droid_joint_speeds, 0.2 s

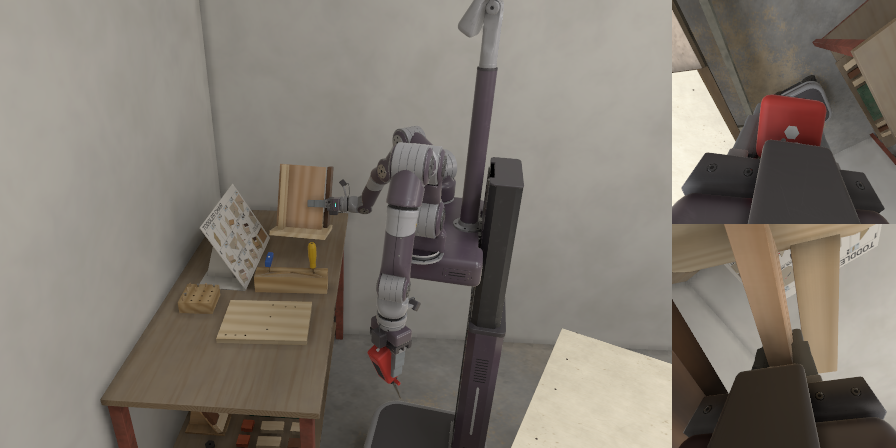R joints 44 72 61 15 -58 -72 -134, 581 -439 990, 98 17 -1, -16 93 33, 23. L joints 85 10 49 105 1 15 -35, 90 476 1026, 0 1 -100, 77 -64 0, 46. Torso joints 868. Base. Camera -50 1461 1908, 24 -86 -45, -96 -26 0

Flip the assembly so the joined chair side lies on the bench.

[-0.01, 0.70, -0.42, -0.39, 0.00, 0.04, -0.73, 1.00, 0.00, 0.00, 0.00, 0.00, 0.00, 0.00, -0.01, 0.62, 0.000, 0.000, 0.000, 0.00]
